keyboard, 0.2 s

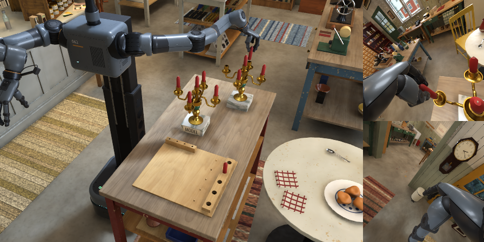R -648 782 1004, 0 100 0, -36 0 -93, 96, tips 17 -13 122, 29 106 123, 6 107 125, -18 107 121. L 408 880 1743, -2 100 -6, -95 -3 -31, 11, tips 17 -33 123, 25 -61 125, 6 -60 125, -13 -42 57. Base. Camera 1205, 0 63 78, 100 0 0

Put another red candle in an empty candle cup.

L> f2 x11
